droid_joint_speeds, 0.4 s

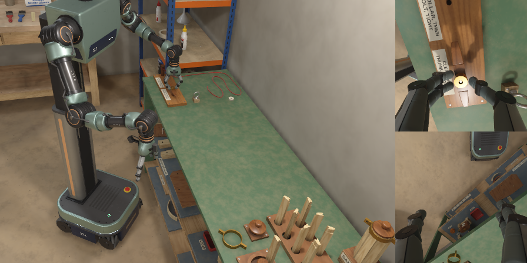R joints 25 20 86 19 -111 -91, 529 -365 189, 0 0 -100, 0 100 0, 126, tips 0 -75 146, 12 74 147, -12 74 147. L joints -25 49 107 45 -77 -139, 312 432 72, 0 0 -100, 88 47 0, 27, tips 0 23 146, 12 -21 146, -12 -21 146. Torso joints 931. Base. Camera 1008 -1326 1246, -22 75 -62, 93 34 9

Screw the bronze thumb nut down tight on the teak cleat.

[0.00, 0.00, 0.00, 0.00, 0.00, 0.00, 0.00, 0.000, 0.000, 0.000, 0.000, 0.000, 0.000, 0.000, 0.000, 0.000, -0.02, 0.01, 0.02, 0.00, 0.01, 2.15, 0.79, 0.000, 0.000, 0.000, 0.000, 0.000, 0.000, 0.000, 0.000, 0.000, 0.000, 0.000, 0.000, 0.000]
